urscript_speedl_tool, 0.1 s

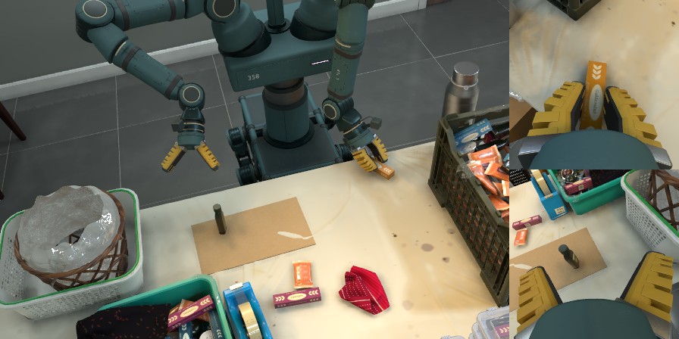R -285 1003 979, -6 56 -83, -100 -1 7, 87. L 211 1140 1087, 49 69 -54, -74 1 -67, 23. Camera 1164, -8 72 69, 99 12 0

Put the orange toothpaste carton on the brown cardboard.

speedl(in_tool([0.000, 0.000, 0.000, 0.00, 0.00, 0.00]), a=5) # right
rq_move(0) # right
speedl(in_tool([0.092, 0.104, -0.114, -0.10, 0.02, 0.09]), a=5) # left
rq_move(213) # left
